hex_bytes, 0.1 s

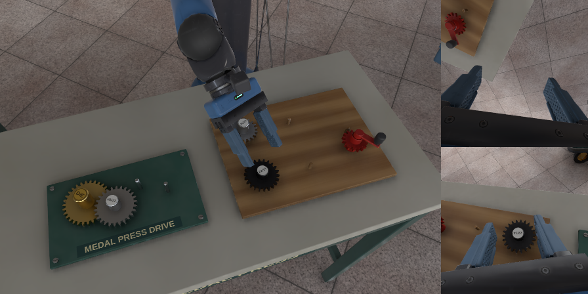R 67 522 319, 47 64 -61, -79 0 -61, 58. L 431 421 472, 4 99 -14, 83 5 56, 94. Camera 637, -1 85 53, 100 1 0

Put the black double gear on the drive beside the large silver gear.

7D07F885A7F27EF7EE8EB800800800800800800000
